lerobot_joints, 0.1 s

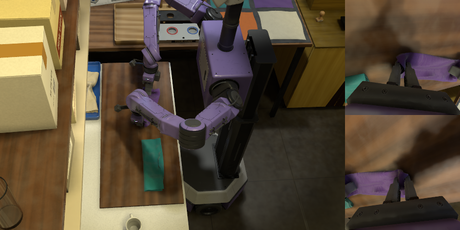R joints 116 29 64 125 -63 -66 -56, 365 -16 15, 5 19 -98, -28 -94 -19, 16. L joints 127 49 46 121 94 70 20, 413 158 15, -6 -19 -98, -27 -94 20, 15. Torso joints 743. Base. Camera 453 1223 1540, -10 -58 -81, -99 9 6
{"right_j1.pos": 116.1, "right_j2.pos": 29.0, "right_j3.pos": 63.6, "right_j4.pos": 124.5, "right_j5.pos": -62.5, "right_j6.pos": -66.1, "right_j7.pos": -56.2, "right_grip.pos": 18, "left_j1.pos": 126.6, "left_j2.pos": 49.2, "left_j3.pos": 46.4, "left_j4.pos": 120.9, "left_j5.pos": 94.1, "left_j6.pos": 69.8, "left_j7.pos": 20.1, "left_grip.pos": 16, "t1.pos": 742.9, "forward.pos": 0.0, "left.pos": 0.0, "turn_left.pos": 0.0}

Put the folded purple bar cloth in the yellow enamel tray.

{"right_j1.pos": 115.4, "right_j2.pos": 29.3, "right_j3.pos": 63.6, "right_j4.pos": 124.4, "right_j5.pos": -63.8, "right_j6.pos": -65.0, "right_j7.pos": -56.5, "right_grip.pos": 13, "left_j1.pos": 125.9, "left_j2.pos": 49.3, "left_j3.pos": 46.4, "left_j4.pos": 120.8, "left_j5.pos": 94.2, "left_j6.pos": 69.0, "left_j7.pos": 20.1, "left_grip.pos": 12, "t1.pos": 742.3, "forward.pos": 0.1, "left.pos": 0.0, "turn_left.pos": 0.0}
